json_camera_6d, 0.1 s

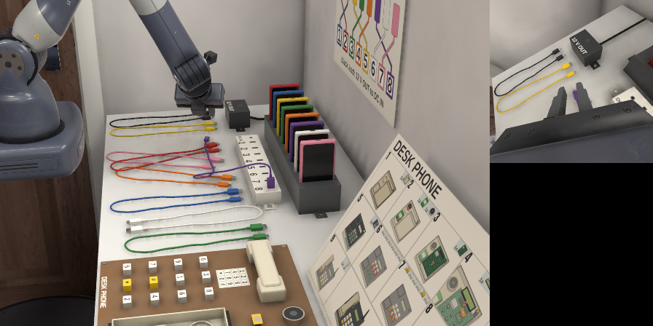R -97 -129 1725, 9 32 94, 99 3 -11, 22. Base. Camera 1535, -1 -90 -44
{"arm": {"position": [-0.097, -0.129, 1.725], "rotation": [0.066, -0.947, 0.313, 0.994, 0.034, -0.107], "gripper": 0.022}, "base": [0.000, 0.000, 0.000]}

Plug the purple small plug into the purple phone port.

{"arm": {"position": [-0.098, -0.122, 1.732], "rotation": [0.067, -0.948, 0.311, 0.994, 0.034, -0.108], "gripper": 0.022}, "base": [0.000, 0.000, 0.000]}
